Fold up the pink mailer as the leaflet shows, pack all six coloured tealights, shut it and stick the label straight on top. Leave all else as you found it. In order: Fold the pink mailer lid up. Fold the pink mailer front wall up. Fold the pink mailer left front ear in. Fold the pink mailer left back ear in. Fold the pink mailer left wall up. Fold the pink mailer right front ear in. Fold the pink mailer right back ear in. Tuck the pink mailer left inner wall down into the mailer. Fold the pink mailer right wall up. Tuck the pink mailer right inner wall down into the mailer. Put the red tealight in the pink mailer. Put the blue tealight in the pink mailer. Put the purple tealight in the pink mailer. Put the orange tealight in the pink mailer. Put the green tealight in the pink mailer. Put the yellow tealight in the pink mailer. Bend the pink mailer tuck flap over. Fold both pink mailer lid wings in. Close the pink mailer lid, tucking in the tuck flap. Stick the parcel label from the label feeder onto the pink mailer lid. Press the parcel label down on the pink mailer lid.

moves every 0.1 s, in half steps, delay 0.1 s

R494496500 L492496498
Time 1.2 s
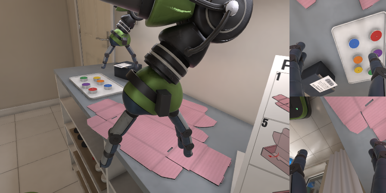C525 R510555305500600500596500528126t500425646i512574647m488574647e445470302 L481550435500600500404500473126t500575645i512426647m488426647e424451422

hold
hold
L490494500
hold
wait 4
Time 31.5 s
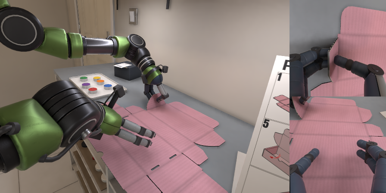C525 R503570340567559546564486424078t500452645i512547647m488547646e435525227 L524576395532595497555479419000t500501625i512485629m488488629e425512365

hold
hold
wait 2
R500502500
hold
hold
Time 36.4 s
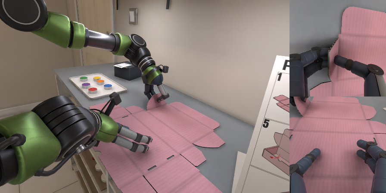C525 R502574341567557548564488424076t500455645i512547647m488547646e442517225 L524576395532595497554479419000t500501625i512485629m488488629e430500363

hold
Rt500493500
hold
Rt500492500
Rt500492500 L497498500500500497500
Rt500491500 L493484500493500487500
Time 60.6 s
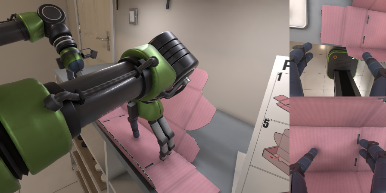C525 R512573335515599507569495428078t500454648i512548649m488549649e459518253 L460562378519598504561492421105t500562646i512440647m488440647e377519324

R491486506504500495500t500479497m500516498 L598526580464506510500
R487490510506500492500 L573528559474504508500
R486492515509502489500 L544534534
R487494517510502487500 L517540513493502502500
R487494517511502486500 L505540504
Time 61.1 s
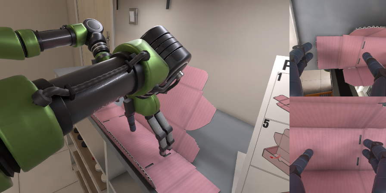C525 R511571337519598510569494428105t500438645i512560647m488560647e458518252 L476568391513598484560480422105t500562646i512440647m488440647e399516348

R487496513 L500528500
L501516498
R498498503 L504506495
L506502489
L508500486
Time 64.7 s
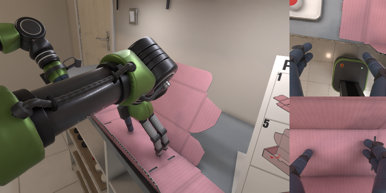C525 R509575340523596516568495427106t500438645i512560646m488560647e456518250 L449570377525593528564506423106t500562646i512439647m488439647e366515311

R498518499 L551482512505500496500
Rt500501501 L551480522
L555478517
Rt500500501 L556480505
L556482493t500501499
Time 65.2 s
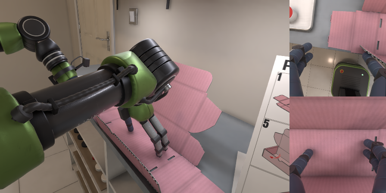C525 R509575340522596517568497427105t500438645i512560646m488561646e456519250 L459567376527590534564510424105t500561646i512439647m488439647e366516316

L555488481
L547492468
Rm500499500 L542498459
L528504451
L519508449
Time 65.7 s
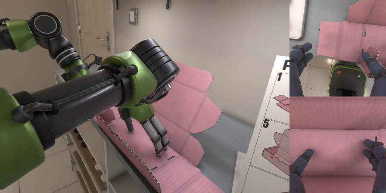C525 R509575340522596517569497427105t500439646i512560646m488561646e456519250 L469565372527590534564510424104t500561645i512439647m488439647e369518322

L508508460t500502500
hold
hold
Rt500499500 L501500498
hold
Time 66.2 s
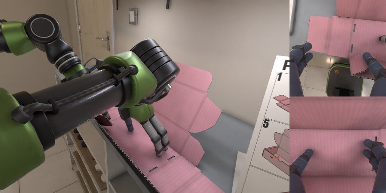C525 R509575340522596517569497427105t500438646i512560646m488561646e456519250 L471566365527590534564510424106t500562645i512439647m488439647e367517323

Rm500499501
hold
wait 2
Rm500499500 L498500506
L493496530t500500499
L483492555
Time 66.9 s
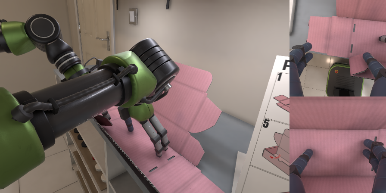C525 R509575340523596517568497427106t500438645i512560646m488561647e456519250 L471566366527590534564510424106t500563645i512439647m488439647e367517323

L464494570t500499500
L449500569
L457502550
L474502528
hold
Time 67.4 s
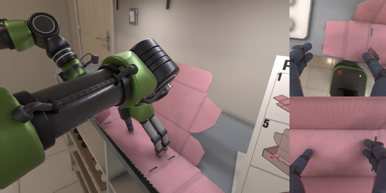C525 R509575340522596517568497427106t500438645i512560646m488561647e456519250 L464565377527590534564509424105t500562645i512439647m488439647e369518320

hold
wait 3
Rt500500501
L500502503
L501502506
hold
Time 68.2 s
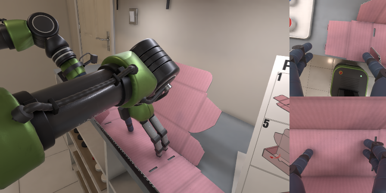C525 R509575340522596517569497427105t500438646i512560646m488561647e456519250 L463565378527590534564510424105t500562645i512439647m488439647e369517319

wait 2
Rt500499500
hold
L502500507t500495500i500504500m500504500
L521500539497500498500t500495501i500503501m500504501
L540500576494500498500t500484501i500512501m500512501
L557502607491500498500t500496500i500503500m500503500
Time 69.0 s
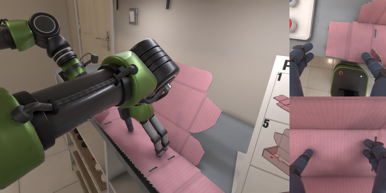C525 R509575340522596517569497427106t500438646i512560646m488561647e456519250 L464565379527590534564509424100t500558645i512442647m488442647e371518320

Rm500499500 L563500621490500497500t500488500i500509500m500509500
L564500627490500497500t500507499i500496499m500496499
L565500623490500497500
L568510595490500497500
L573522556491500498500
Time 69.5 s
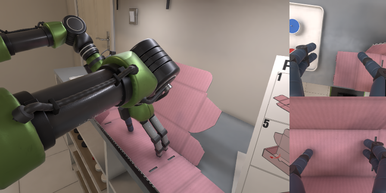C525 R509575340522596517569497427106t500438646i512560646m488561646e456519250 L476566402529592528564503424091t500554646i512446647m488446647e389519337

L577540501492500497500t500501500m500499500
L575548462492500497500
L540536448494494498500
L500514454496490499500
L467496464497482498500
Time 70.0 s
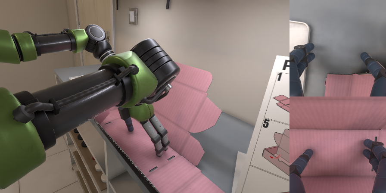C525 R509575340522596517569497427105t500438645i512560646m488561646e456519250 L490572404530593523565498424096t500557645i512444647m488444646e399517346

L453488469497478498500
L452486468497476498500
L455484463497476500500
L463482456499480502500
L471480453500486500500
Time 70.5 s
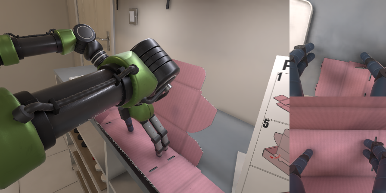C525 R509575340522596517569497427106t500438645i512560646m488561646e456519250 L482571397528593525575495434096t500557645i512444647m488444646e390519337

L480480447501490498500
L490482444504492498500
L502486441
L514490443504494498500
L524494445504494498500t500501500
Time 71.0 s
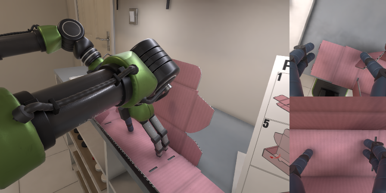C525 R509575340522596517569497427106t500438645i512560646m488561646e456519250 L479567387526593528580496440096t500557645i512444647m488444646e382519329

L533500450504492498500
Rm500499501 L540504458504492498500
L544510466504492498500t500502500
L534510478
Lt500503500
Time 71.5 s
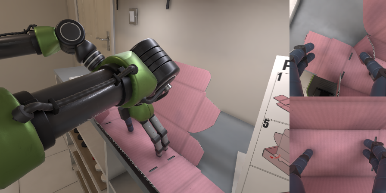C525 R509575340522596517569497427105t500438645i512560646m488561647e456519250 L485567377525591532583497445095t500556646i512444647m488444646e381519329

Rm500499500
hold
hold
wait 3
Lt500500499
L496500505
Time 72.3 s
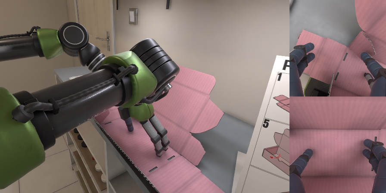C525 R509575340522596517569497427105t500438645i512560646m488561647e456519250 L488568376525591533584497445097t500558646i512444647m488444646e381519329

L475494519497504500500
L452488539496508502500
Rt500500501 L443492562493510502500
L446498574494510501500
L464502560
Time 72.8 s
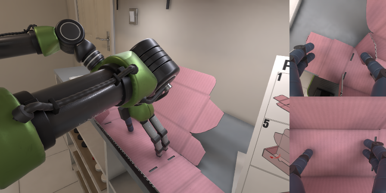C525 R509575340522596517569497427106t500438645i512560646m488561647e456519250 L482567380525592530582496443097t500558645i512444647m488444646e380519328

L481502538499504502500t500499501
hold
hold
hold
L500500500
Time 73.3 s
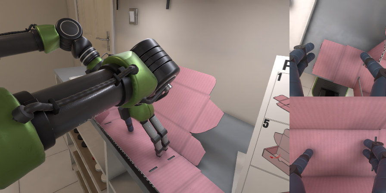C525 R509575340522596517569497427105t500438646i512560646m488561647e456519250 L478567388526593528580496440096t500557646i512444647m488444646e382519329

hold
Rt500499500m500500499
L489498504
L471494515
Rm500500501 L463492519
L471494515
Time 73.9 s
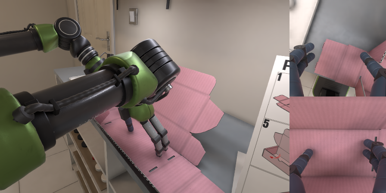C525 R509575340522596517569497427105t500438646i512560646m488560646e456519250 L475566389526593528580496440096t500557646i512444647m488444646e381519329

L484496508
hold
Rm500501500
Rt500499500
hold
Lt500501500i500499500m500499500
Lt500506501i500495501m500495501
Lt500512501i500488501m500488501
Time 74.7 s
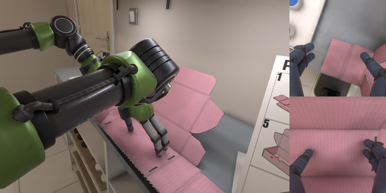C525 R509575340522596517569497427105t500438645i512560646m488561647e456519250 L472566390526593528580496440097t500558646i512443647m488443646e380519328

Lt500514500i500488501m500488501
Lt500512499i500488499m500488499
Lm500493499
hold
Rm500501499
hold
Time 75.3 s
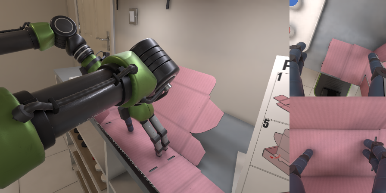C525 R509575340522596517569497427105t500438645i512560646m488561647e456519250 L472566390526593528580496440126t500575646i512427647m488426646e380519328

L499502502499502502500t500492500i500509500m500509500
L499504502495504504500t500488500i500512500m500513500
L496506502491508506500t500489500i500512500m500512500
Rm500500501 L496508502490510507500t500490500i500511500m500511500
L494508501490510507500t500489500i500511500m500511500
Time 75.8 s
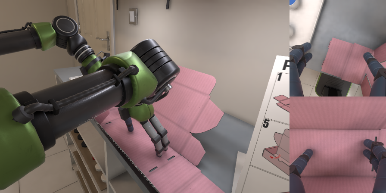C525 R509575340522596517569497427106t500438645i512560646m488561646e456519250 L472566390524594525579496438107t500563646i512439647m488439647e381519328

L494508501490510510500t500490500i500511500m500511500
L494508501490510510500t500490500i500511500m500511500
Rm500499500 L497508500488510509500t500490499i500511496m500512496
L496510499488510509500t500490495i500512491m500512491
L496508499488510509500t500489491i500513485m500513485
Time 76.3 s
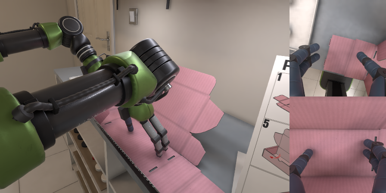C525 R509575340522596517569497427106t500438645i512560646m488561647e456519250 L471568390520597516574496433073t500548646i512457645m488457645e385519332

L494508501490510507500t500487485i500510488m500510488
L494508501490510507500t500489488i500503493m500503493
L496508502490510507500t500496493i500502497m500502497
L496508499490510510500t500501500i500500499m500499499
L496510499490510510500t500498500i500503499m500503499
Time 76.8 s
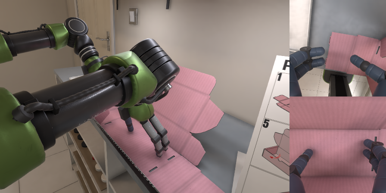C525 R509575340522596517569497427106t500438645i512560646m488561647e456519250 L470570390516598508570494429047t500533630i512469631m488469631e388519336

L497508500490510510500t500498499i500501500m500501500
L496510499488510509500t500496498i500503499m500503499
L496508499488510509500t500493496i500505498m500505498
L494510501490510507500t500501499i500499500m500499500
L494510501488510509500i500498501m500498501
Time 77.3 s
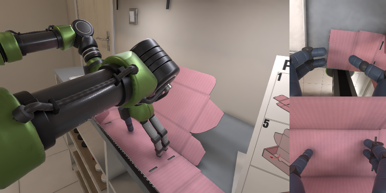C525 R509575340522596517569497427106t500438645i512560646m488561647e456519250 L469571389510599500565493425038t500528628i512473629m488473629e392518340

L496510502490510507500
L497510500492508507500
Rm500498501 L497512500494506505500
L498514499
L500514500
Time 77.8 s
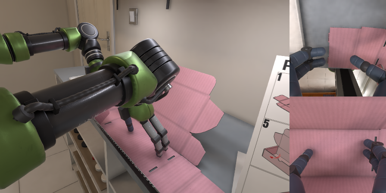C525 R509575340522596517569497427106t500438645i512560646m488561647e456519250 L469573389506600494561491421045t500532629i512470631m488470631e395517343

L498516499
Rt500499501m500498500 L500516500
L499516502
L499516502
L499516502
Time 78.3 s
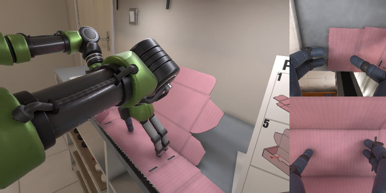C525 R509575340522596517569497427106t500438646i512560646m488560647e456519250 L468577389505600493561491421045t500532629i512470631m488470631e396517344

L500516500
Rm500499500 L500516500
L500514500
hold
hold
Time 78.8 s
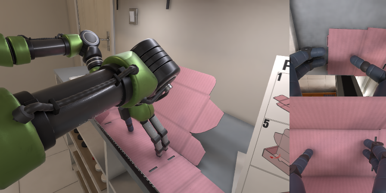C525 R509575340522596517569497427106t500438646i512560646m488561647e456519250 L468579389505600493561491421045t500532629i512470630m488470630e396517344

hold
Rt500499500 L504502495
Rt500500499 L509502489
L513502483i500499501
L515502481m500499501
Rt500500501m500499501
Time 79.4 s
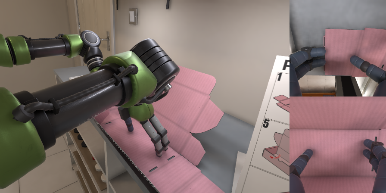C525 R509575340522596517569497427106t500438645i512560646m488561646e456519250 L470579387505600493561492421045t500532629i512469630m488469630e396517344

L506502489
Rt500499501 L504502491m500503500
L504498491i500504500
L504494491i500505499m500505499
Rt500498501m500498500 L506490489i500506499m500506499
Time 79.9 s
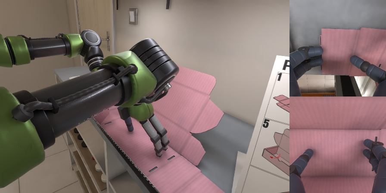C525 R509575340522596517569497427105t500439645i512560646m488561647e456519250 L471579386505600494561492421050t500532629i512465632m488465632e396517343

L506486489i500507498m500507498
L508480486i500509498m500509498
L509474484i500510497m500510497
Rt500497500 L512472481i500511497m500511497
Rm500501500 L514472478i500512497m500513497
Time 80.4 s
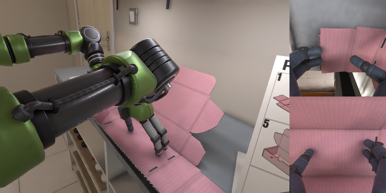C525 R509575340522596517569497427103t500440646i512560646m488560647e456519250 L471575386505600494561492421051t500532629i512464632m488464632e396517343

L518474473i500513496m500514496
Rt500496499 L520476470502500501500i500515496m500515496
Rt500495499 L522480469505502504500i500516495m500516495
Rt500493499 L524484465513502510500i500516495m500516495
R500520497t500493499 L524488465516502512500m500516496
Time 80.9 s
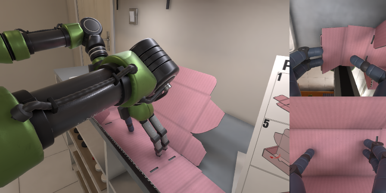C525 R509575340522596517569497427103t500441646i512560646m488561647e456518250 L473569383504600496561495421048t500532629i512467630m488467630e396517342

Rt500492499 L519480472i500513498
Rt500493498 L507472488500500503500m500508501
Rt500493499 L490476510492500497500i500502503m500502503
L477484530489500492500i500494504m500494504
Rm500502500 L467500543487500490500i500490503m500490503
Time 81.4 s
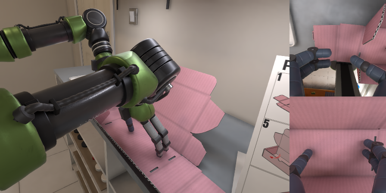C525 R510575340523596516568496427106t500437645i512560646m488560647e456519250 L475564380500600500561500421035t500532629i512480628m488480628e397518341

Rt500496499 L465512546487500490500i500491502m500491502
L467526543484500488500i500494501m500494501
Rt500496499 L472536537483500487500
L482532524486500489500
hold
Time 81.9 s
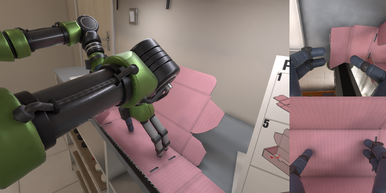C525 R510575340523596517568497427106t500437645i512560646m488561647e456519250 L469568388508599490560487421044t500532629i512470631m488470631e396517344

L496508505
Rt500496499
hold
Rt500497500
L499502502
L500514500497500498500
L500530500492500494500
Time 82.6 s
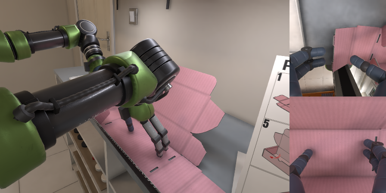C525 R510575340523596517568497427106t500438645i512560646m488562647e456519250 L469570389510599488560484422045t500532629i512470631m488470631e396517345

L501540498489498491500
L500542497489498491500
Rt500497500m500499499 L500532497490500493500
L500518500495500496500
Rm500499500
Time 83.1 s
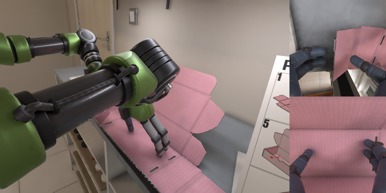C525 R510575340522596517568497427106t500438645i512560646m488562646e456519250 L469576388514597482560477423045t500532629i512470631m488470631e396517346

L500502500
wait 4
Rm500500501
L498500499
hold
Rt500497500
